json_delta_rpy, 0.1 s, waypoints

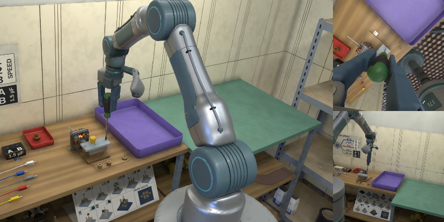R 603 -271 216, 0 0 -100, -99 -11 0, 32. Camera -208 717 930, 44 -76 -48, -82 -55 12

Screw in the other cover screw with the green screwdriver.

{"arm": {"position": {"x": -3.9, "y": 9.4, "z": -4.0}, "rotation": {"roll": -0.3, "pitch": 0.5, "yaw": -34.7}, "grip": 0.00}}
